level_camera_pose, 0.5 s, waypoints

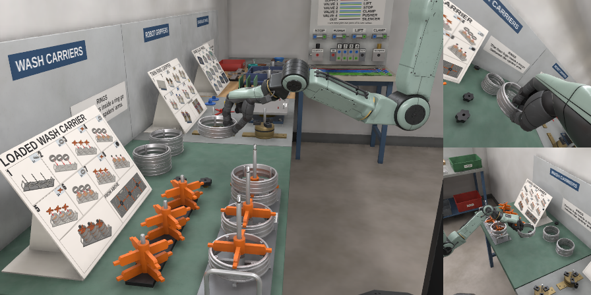R 29 371 1184, -27 94 22, -74 -34 58, 2, tips 20 47 147, 30 67 150, 8 69 150, -14 52 67. Base. Camera 543, -1 35 94, 100 2 0
R507593546473594522426466558002t500500500i500500500m500500500r500500500 B500500500

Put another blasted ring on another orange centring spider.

R518578500469594515416466542000t502520493i498486494m499488494
